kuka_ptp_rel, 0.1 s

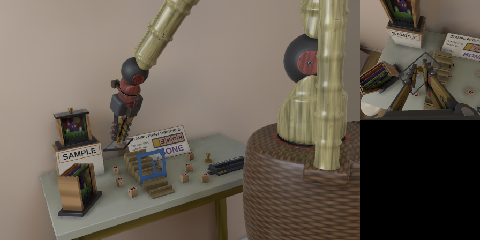R joints -5 -10 79 69 126 -17 72, 672 -14 197, 53 -20 -83, -33 -94 2, 14. Torso joints 294. Base. Camera -95 861 539, 49 -83 -26, -87 -49 -7

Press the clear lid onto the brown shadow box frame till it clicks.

PTP_REL {A1 -2.61, A2 2.39, A3 -1.37, A4 -1.73, A5 1.18, A6 -2.53, A7 1.53}
GRIP(0.1)
